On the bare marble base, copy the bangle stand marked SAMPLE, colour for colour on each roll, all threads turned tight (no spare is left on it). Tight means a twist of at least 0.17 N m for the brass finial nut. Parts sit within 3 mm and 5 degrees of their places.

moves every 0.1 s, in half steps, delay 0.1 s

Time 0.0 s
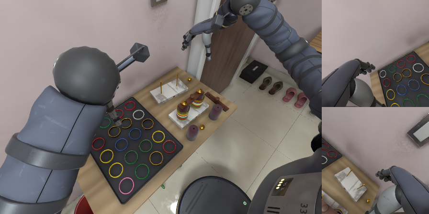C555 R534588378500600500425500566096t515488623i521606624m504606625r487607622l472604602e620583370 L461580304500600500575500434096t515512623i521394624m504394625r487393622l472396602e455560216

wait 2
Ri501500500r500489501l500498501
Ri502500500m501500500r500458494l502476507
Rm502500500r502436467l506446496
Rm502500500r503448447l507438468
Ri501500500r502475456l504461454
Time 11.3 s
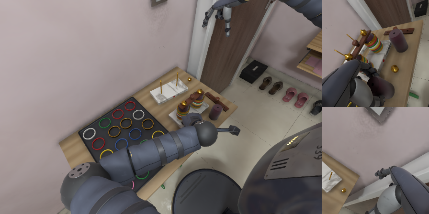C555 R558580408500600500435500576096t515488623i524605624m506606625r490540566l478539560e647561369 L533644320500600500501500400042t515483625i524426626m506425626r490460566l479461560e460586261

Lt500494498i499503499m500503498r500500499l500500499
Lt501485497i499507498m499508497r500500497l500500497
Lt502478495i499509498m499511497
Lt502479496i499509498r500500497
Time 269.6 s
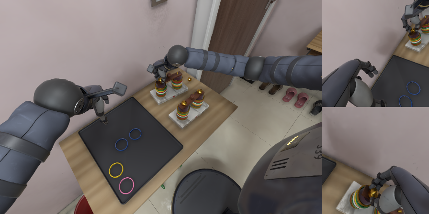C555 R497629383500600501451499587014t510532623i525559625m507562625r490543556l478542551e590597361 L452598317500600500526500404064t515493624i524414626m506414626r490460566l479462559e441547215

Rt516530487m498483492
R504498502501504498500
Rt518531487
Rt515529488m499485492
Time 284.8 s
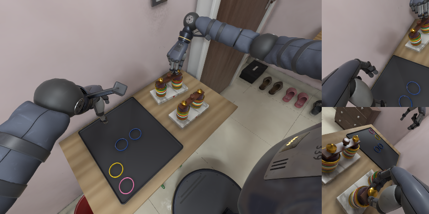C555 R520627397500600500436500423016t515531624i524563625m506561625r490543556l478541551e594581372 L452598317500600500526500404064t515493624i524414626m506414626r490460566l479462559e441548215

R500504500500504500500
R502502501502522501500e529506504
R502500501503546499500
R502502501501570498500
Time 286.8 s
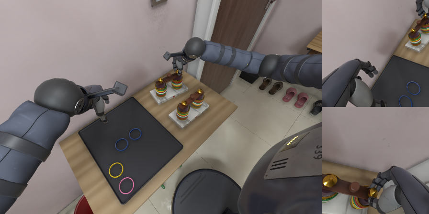C555 R520628397500600500473500596016t514530624i524562625m506561625r490543556l478541551e606597364 L452598317500600500526500404064t515493624i524414626m506414626r490460566l479462559e441547215

R501500498500494500500t500501500i500499500m500499500
R501498498500474500500t500499500i500501500m500501500e524486510
R501498498498450499500t500497500i500503500m500503500
R498498499498426499500t500496500i500503500m500504500
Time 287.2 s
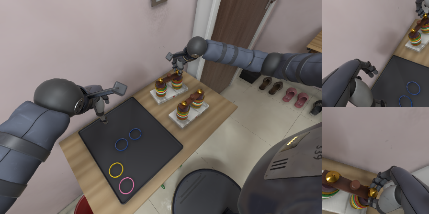C555 R520628397500600500460500592019t514529624i524564625m506562625r490543556l478541551e608595365 L452598317500600500526500404064t515493624i524414626m506414626r490460566l479462559e441547215

R498498499500410500500i500503500
R502498501499406502500m500502500
R501498503499406502500m500503500r500499502l500499501
R500496504499408502500t501500500i500501500r501497503l501497503e509462519
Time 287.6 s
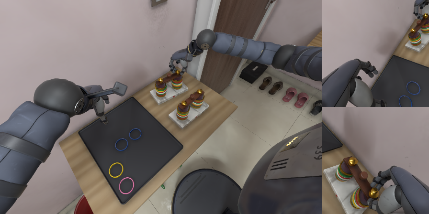C555 R520628396501600500412501548026t514526624i524567625m506566625r490543556l478541551e618590368 L452598317500600500526500404064t515493624i524414626m506414626r490460566l479462559e441547215

R501498503499410502500r500498506l501498505
R501498503500410500500r500499504
R499500502500406500500r500500503l500500503
R499500502499404502500r500500502
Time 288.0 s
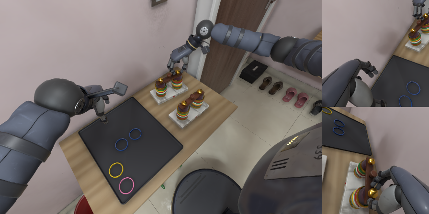C555 R520628397501600501401501490028t515526624i524568625m506568625r490540561l479539555e616584371 L452598317500600500526500404064t515493624i524414626m506414626r490460566l479462559e441547215

R497502501498402499500r500500502l500500502
R498500499500412500500r500500502
R498500499500428500500r500500502l501500502
R501500498501452498500m501502500r500500502
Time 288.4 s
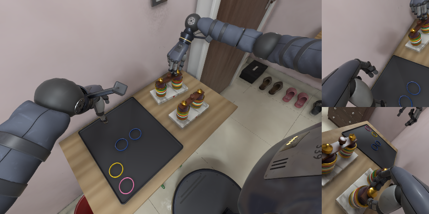C555 R520628397499600500436500423027t515526624i524568625m506566625r490540563l478539557e598580372 L452598317500600500526500404064t515493624i524414626m506414626r490460566l479462559e441547215

R501500498501478498500m501502500r500500502l500500502
hold
Rl500500501
hold
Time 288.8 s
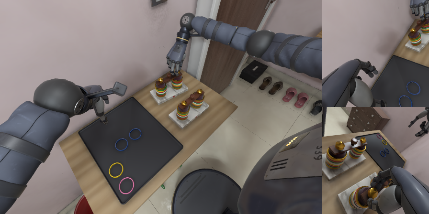C555 R520628397500600500449500414028t515526624i524568625m507569625r490540566l478539559e590578372 L452598317500600500526500404064t515493624i524414626m506414626r490460566l479462559e441547215

hold
Rt500505500i500495500m500496500
hold
Ri500495500m500496500
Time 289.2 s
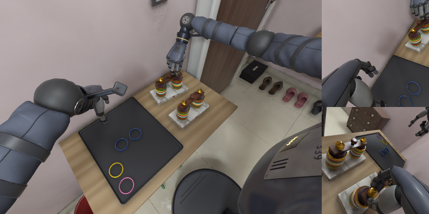C555 R520628397500600500448500414024t515528624i524566625m507567625r490540566l479539560e590578372 L452598317500600500526500404064t515493624i524414626m506414626r490460566l479462559e441547215

Rt500499500i500495500m500495500
Ri500499500
Rm500495500
Rt501504499i499496499m500499499
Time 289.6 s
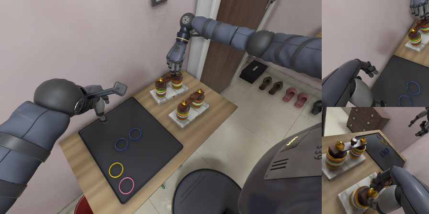C555 R520628397500600500448500414020t515528624i524563626m507563625r490540566l479539560e590578372 L452598317500600500526500404064t515493624i524414626m506414626r490460566l479462559e441547215

Rt501510498i499494498m499498498r500500498l500500498
R502500501500506500500m499498498r500500497l501500497
R502500501500528500500t501509498i499494498m499496499
R500500500500552500500t501509498i499493498m500496499r500500497l501501497
R500498500500576500500r500500497e586522502
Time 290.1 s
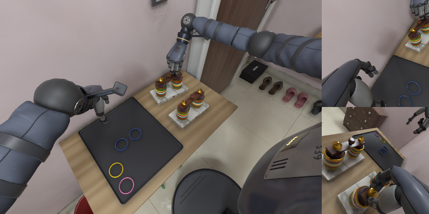C555 R520628397500600500441500420017t514530624i524562625m506561624r490540563l479539557e593579372 L452598317500600500526500404064t515493624i524414626m506414626r490460566l479462559e441547215

R502500501502592501500t502510497l500500498
R502500501502596501500r500500497l500500498
R501500498499596502500t503512497i498492498m500496498l500500498
R499500497499596502500t503513497i498491498m500495498r500501497l500501498e549536477
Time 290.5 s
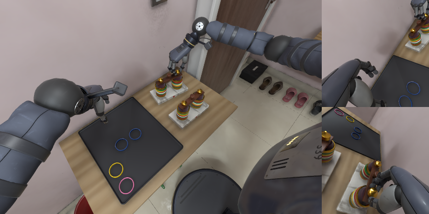C555 R520628397501600501404501471017t514530624i525562625m506561625r490540560l479539554e612583372 L452598317500600500526500404064t515493624i524414626m506414626r490460566l479462559e441547215

R499500497500596500500l500501498e518566462
R498500499500598500500e496564463
R498500499502600501500t504513496r499501498l500501499
R498500499503600499500
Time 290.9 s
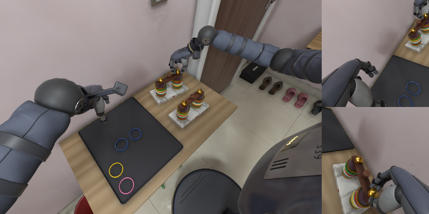C555 R520628397500600499409501542016t513530624i524561626m506561624r490541557l479541552e617594366 L452598317500600500526500404064t515493624i524414626m506414626r490460566l479462559e441548215

R498500499501598498500
R498500499500584500500
R498500499501564498500
R498498499501536498500t505514496r500501499
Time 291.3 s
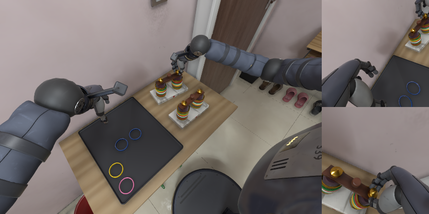C555 R520628397499600500458500591016t513530624i524561626m506561624r490542556l478541551e608601361 L452598317500600500526500404064t515493624i524414626m506414626r490460566l479462559e441548215

hold
R498498499501502498500
hold
Rt504511498i499494498m500497499
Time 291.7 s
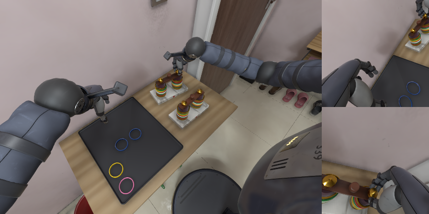C555 R520628397499600500473499596016t513530624i524561626m506561624r490543556l478541551e604602360 L452598317500600500526500404064t515493624i524414626m506414626r490460566l479462559e441548215

Rt501504499i499498499m500499499
R498500499498496499500t500499500i500501500m500501500
R498500499498474499500t500498500i500502500m500502500
R498498499501450498500t500497500i500503500m500503500
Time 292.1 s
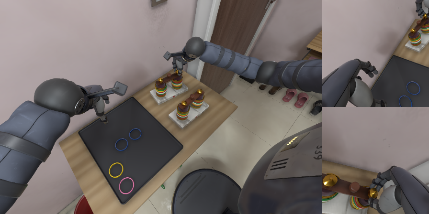C555 R520628397500600500470500595019t512528624i524562626m506562625r490543556l478541551e604602360 L452598317500600500526500404064t515493624i524414626m506414626r490460566l479462559e441548215

R500498500501426498500t501496500i500504500m500504500
R502498501498410499500i500504500m500504500
R504498502497404501500t501499500i500504500r500500501l500500501
R504498502499402502500t501501500m500502500r500499504
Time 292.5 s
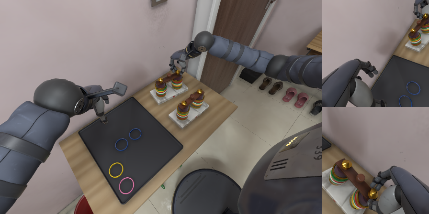C555 R519628397501600500422501562027t513524624i524566626m506566625r490543556l478541551e613597364 L452598317500600500526500404064t515493624i524414626m506414626r490460566l479462559e441548215

R502500501499402502500t501501500r500497505l501498505
R500498500499404502500t501501500r500498506l500499503
R502500501500404500500r500499503l501497504
R502500501498402499500t501500500r500500502l501498503
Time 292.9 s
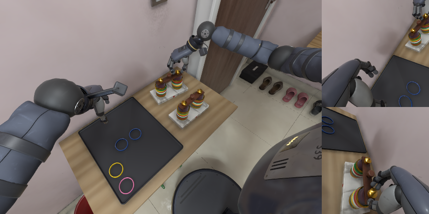C555 R520627397501600501400501494028t514525624i524568626m506568625r490540562l478540555e615591368 L452598317500600500526500404064t515493624i524414626m506414626r490460566l479462559e441548215

R500500500497402501500r500500502l501499503
R498502499499402502500
R498502499500416500500r500500502
R500500500501434498500m500501501r500500502l500501501
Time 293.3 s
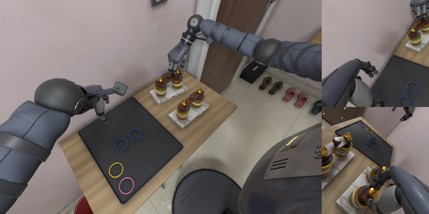C555 R520628397499600500429500429028t515525624i524568626m506567624r490540564l479538558e600585371 L452598317500600500526500404064t515493624i524414626m506414626r490460566l479462559e441548215

R501500498501460498500m500502501
hold
Rl500500501
hold
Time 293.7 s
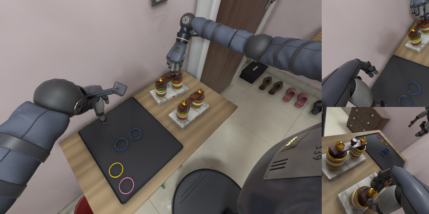C555 R520628397500600500448500414028t515525624i524568626m506568625r490540566l479539559e589580371 L452598317500600500526500404064t515493624i524414626m506414626r490460566l479462559e441548215

hold
hold
Rt500505500i500494500m500495500
hold
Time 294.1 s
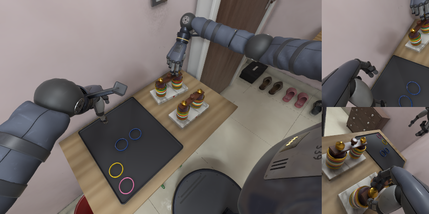C555 R520628397500600500448500414028t515525624i524568626m506569625r490540566l478539560e589580371 L452598317500600500526500404064t515493624i524414626m506414626r490460566l479462559e441548215

Ri500493500m500495500
Rt500499500i500493500m500494500
Ri499498500
Rt500504499i499496499m500499499
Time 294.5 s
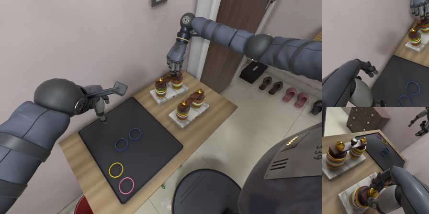C555 R520628397500600500448500415020t515528624i525563626m506563626r490540566l478539560e589580371 L452598317500600500526500404064t515493624i524414626m506414626r490460566l479462559e441548215

Rt501511498i499495498m500498498r500501498l501500498
Rt501516496i499493497m500496497r500500497
R501500503500512500500t502515496i499492497m500494497l501501497
R500500500500534500500t502515496i498490497m500493497r500500497l501500497
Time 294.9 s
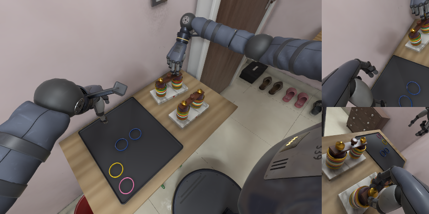C555 R520628397500600500447500415017t515530624i524562626m506562625r490540564l479539558e589580371 L452598317500600500526500404064t515493624i524414626m506414626r490460566l479462559e441548215

R500500500502560501500t502514496r500500497
R502500501502582501500l500500498
R502500501499594502500r500500497l500500498e593530492
R502500501499598502500
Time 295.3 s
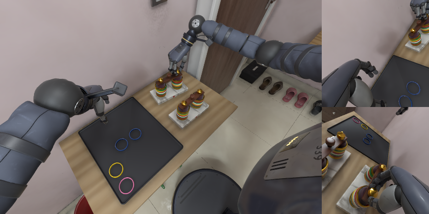C555 R520628397501600501413501451017t514530624i524562626m507562625r490540561l479539555e602586370 L452598317500600500526500404064t515493624i524414626m506414626r490460566l479462559e441548215

R500500500500598500500r500501497l500501498
R500500500502596501500
R500500500502596501500
R500500500499598502500t503514496r500501498l500501498
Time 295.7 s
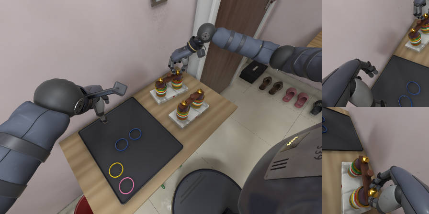C555 R520628397501600501402501522017t514530624i524562626m507562625r490541558l479540553e617590368 L452598317500600500526500404064t515493624i524414626m506414626r490460566l479462559e441547215

R500500500499598502500
R499500502500600500500
R499500502500594500500r499502499l500501499
R499500502501578498500
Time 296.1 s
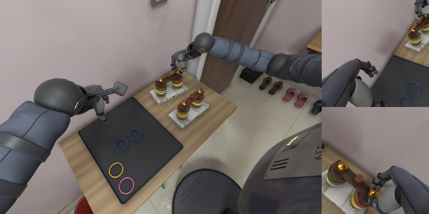C555 R520628397500600499443500582017t515530624i524561626m507562625r490542556l478541551e614596364 L452598317500600500526500404064t515493624i524414626m506414626r490460566l479462559e441547215

R500500500501556498500
R500500500501528498500
hold
Rt503511497i499493498m499496499
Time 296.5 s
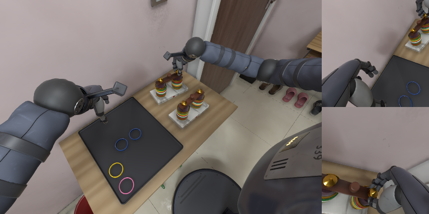C555 R520628397500600500473500596017t515530624i524561626m507561625r490543556l478542551e605600361 L452598317500600500526500404064t515493624i524414626m506414626r490460566l479462559e441547215

Rm499497499
Rt502506499i499496499m500498500
Rt500501500i499499500m501500500
R499500502500490500500t500499500i500501500m501501500
R500500500500468500500t500498500i500502500m500502500
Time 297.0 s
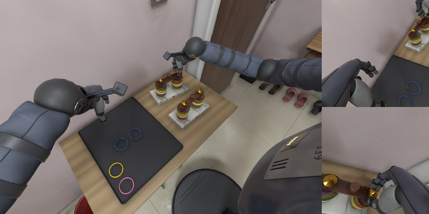C555 R520628397500600500472500596019t515528625i524562626m507562626r490543556l478542551e604600361 L452598317500600500526500404064t515493624i524414626m506414626r490460566l479462559e441547215

R500500500500444500500t500497499i500504499m500504499
R502498501500420500500t500496500i500507500m500505500r500499501l500499501
R503498499500406500500t500497500i500506500m500504500r500499502l501497503
R502498501500402500500t501500500i500503500r500498506l500499504
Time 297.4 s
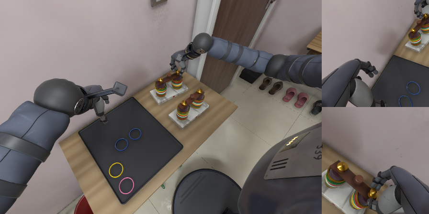C555 R520628397501600500431500572028t515524624i524567626m507567625r490542556l478542551e613597364 L452598317500600500526500404064t515493624i524414626m506414626r490460566l479462559e441547215

R500498500497402501500t500501500r500499504l501498504
R500498500497404501500r501497504l501499505
R499498502499404502500t500501500r500499505l500500503
R499500502499402502500l500501503
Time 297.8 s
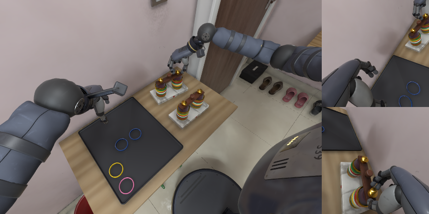C555 R520628397501600501400501507029t515525624i524569626m507568625r490540562l479539557e617590368 L452598317500600500526500404064t515493624i524414626m506414626r490460566l479462559e441547215

R500500500497402501500r500501503l500500502
R500500500500402500500
R498500499500406500500r500500501
R498500499500420500500
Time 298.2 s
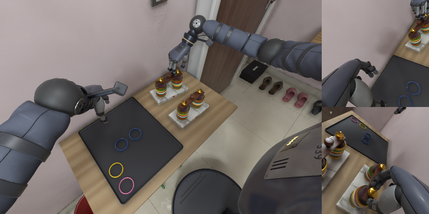C555 R520628397500600500421500438028t515525624i524569626m507568625r490540565l478539559e604585371 L452598317500600500526500404064t515493624i524414626m506414626r490460566l479462559e441547215

R499500497500442500500
R501500498500470500500m499501500
hold
hold
